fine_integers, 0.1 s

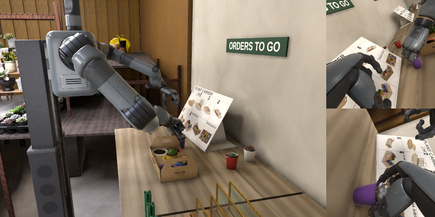R 520 39 59, 54 -13 -83, 40 91 12, 31, tips 17 12 124, 26 76 125, 6 44 73, -13 40 66. L 528 249 165, 13 -27 -95, -57 76 -30, 39, tips 17 -9 116, 27 -84 117, 6 -43 74, -13 -40 67. Base. Camera 177 -1102 540, 21 94 -26, 98 -22 -1
51978,3925,5855,5753,24856,-80,3134,1663,1208,12391,2620,7621,12493,560,4362,7283,-1312,4026,6586,52779,24923,16526,-9565,29138,-4715,3868,1739,-869,11554,2722,-8440,11664,560,-4335,7447,-1312,-4049,6686,0,0,0

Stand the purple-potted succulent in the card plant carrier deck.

52514,3714,6229,5772,24874,-115,1563,1759,2361,12289,2520,6477,12294,560,4393,7036,-1311,4023,6344,52841,24919,16502,-9569,29143,-4710,3849,1744,-848,11550,2685,-8441,11667,560,-4336,7457,-1321,-4064,6644,-7,0,-3
